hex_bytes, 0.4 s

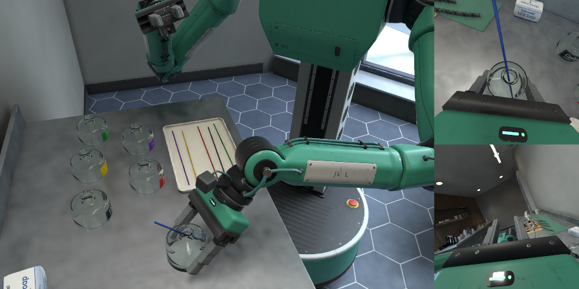R -97 297 768, 28 -31 -91, -90 24 -36, 34. L -59 586 417, -62 70 -35, -49 1 87, 75. Camera 610, 0 63 77, 100 0 0

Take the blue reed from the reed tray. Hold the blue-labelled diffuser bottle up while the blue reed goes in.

8028037FC800800800B137D47FF8287FC7F77FC690
